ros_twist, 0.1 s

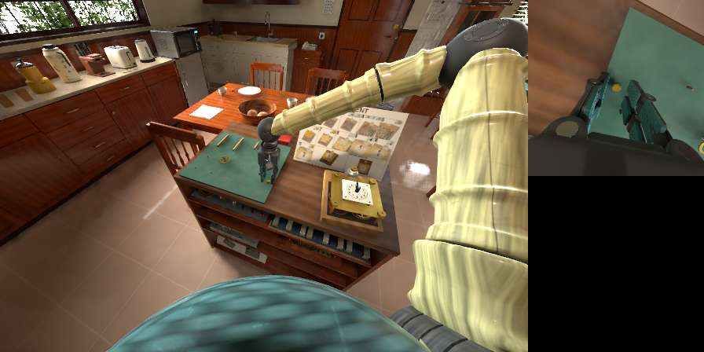R 667 -91 47, -1 0 -100, 40 92 0, 32. Base. Camera 131 -10 604, 70 -8 -71, -11 -99 0

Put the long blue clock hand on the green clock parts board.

twist: {linear: {x: -0.054, y: -0.122, z: 0.120}, angular: {x: 0.00, y: 0.00, z: 0.00}}
gripper: {position: 0.032}
cmd_vel: {linear: {x: 0.000, y: 0.000}, angular: {z: 0.00}}
